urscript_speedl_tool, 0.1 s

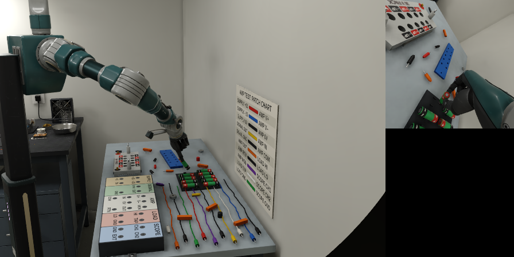R -54 545 1569, 32 95 5, -14 -1 99, 5, tips 15 32 124, 16 60 125, 6 44 68, -10 40 61, -21 40 55. Base. Camera 627, 0 26 97, 100 1 0

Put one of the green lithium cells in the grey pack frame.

speedl(in_tool([0.142, 0.085, -0.062, 0.00, 0.50, 0.42]), a=5)
rq_move(255)
set_thumb([0.000, 0.000, 0.000])
set_index([0.000, 0.000, 0.000])
set_middle([0.000, 0.000, 0.000])
set_ring([0.000, 0.000, 0.000])
set_little([0.000, 0.000, 0.000])
set_base([0.000, 0.000, 0.00])
